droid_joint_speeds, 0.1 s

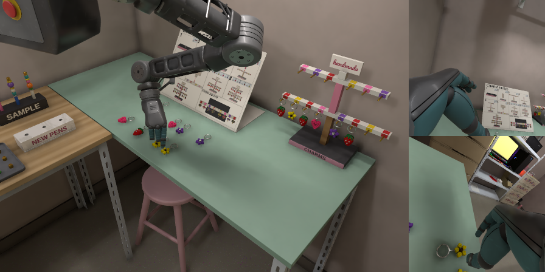R joints 47 46 -109 120 63 -92 -134, 156 -226 60, 1 0 -100, -78 -63 0, 23, tips 15 21 124, 15 73 125, 6 43 74, -10 40 66. L joints -53 4 40 140 109 -69 -29, 242 254 328, 15 -84 -52, -92 7 -38, 96, tips 15 12 123, 21 -106 124, 4 -106 125, -13 -107 122. Torso joints 514. Base. Camera -551 -703 724, 72 33 -61, 41 -91 0

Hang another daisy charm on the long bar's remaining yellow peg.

[-0.03, -0.01, -0.02, -0.12, -0.03, 0.07, -0.08, 0.76, 0.000, 0.000, 0.000, 0.000, 0.000, 0.000, 0.000, 0.000, 0.000, 0.000, 0.000, 0.000, 0.00, 0.00, -0.01, 0.00, 0.00, 0.00, 0.00, 0.00, 0.000, 0.000, 0.000, 0.000, 0.000, 0.000, 0.000, 0.000, 0.000, 0.000, 0.000, 0.000, -0.001, 0.000, 0.000, 0.00]
